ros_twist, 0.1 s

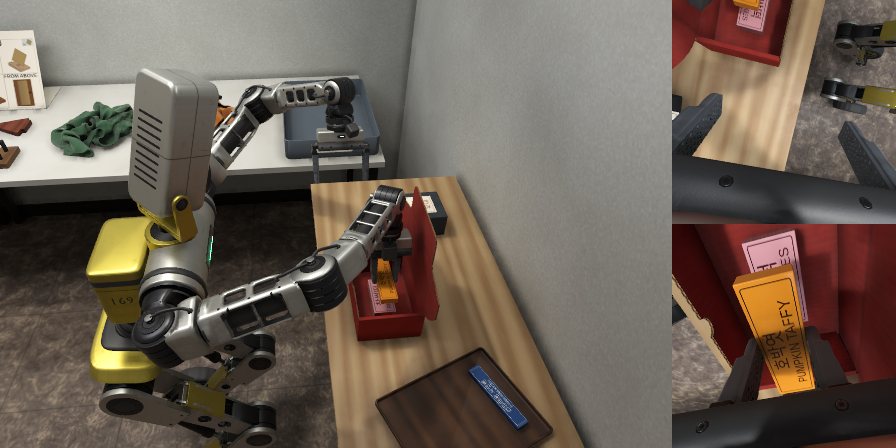R 505 -4 116, -1 -21 -98, 100 0 -1, 39. L 420 205 267, 0 -34 -94, -100 -1 0, 110. Base. Camera 297 -763 993, 9 74 -67, 99 -11 1

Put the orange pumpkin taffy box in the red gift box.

right_twist: {linear: {x: 0.002, y: 0.030, z: -0.004}, angular: {x: 0.00, y: 0.00, z: 0.00}}
right_gripper: {position: 0.029}
left_twist: {linear: {x: 0.000, y: 0.000, z: 0.000}, angular: {x: 0.00, y: 0.00, z: 0.00}}
left_gripper: {position: 0.110}
cmd_vel: {linear: {x: 0.000, y: 0.000}, angular: {z: 0.00}}
